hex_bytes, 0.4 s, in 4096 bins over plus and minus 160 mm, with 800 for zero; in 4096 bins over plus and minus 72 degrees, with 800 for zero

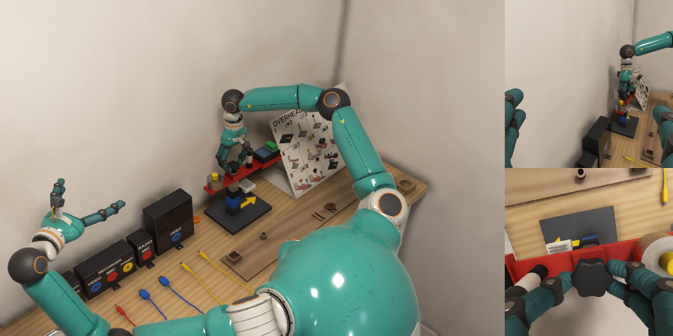R -38 1071 1366, 1 100 -1, -80 0 -60, 31, tips 0 -23 145, 12 25 146, -12 25 147. L -359 828 927, 27 7 96, 96 11 -27, 126, tips 0 75 145, 12 -74 147, -12 -74 147. Base. Camera 1297, 1 62 78, 100 -2 0

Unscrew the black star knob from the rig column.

7EC80F7FB8047FD27DE1F80087E7B68007967D58007937D5800800800800800800000800800800800800800800800800800800800
